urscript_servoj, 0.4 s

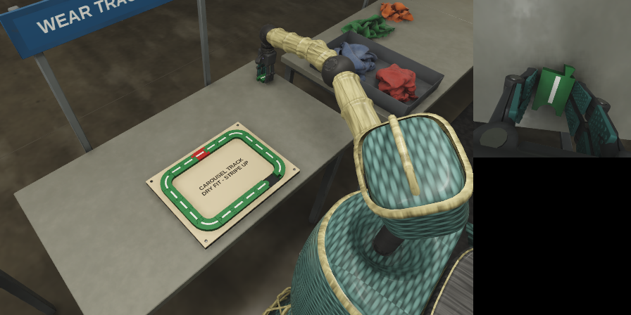R joints 102 42 38 34 -47 -75 -94, 909 -722 24, 0 1 -100, 97 -24 0, 53. Torso joints 635. Base. Camera 83 425 1090, 42 -47 -78, -75 -67 0
servoj([1.7792, 0.7317, 0.6588, 0.5986, -0.8198, -1.3084, -1.6389])
rq_move(135)
set_torso([0.635])
set_base([0.000, 0.000, 0.0000])

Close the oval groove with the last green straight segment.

servoj([1.7886, 0.7271, 0.6515, 0.5973, -0.8221, -1.3204, -1.6271])
rq_move(177)
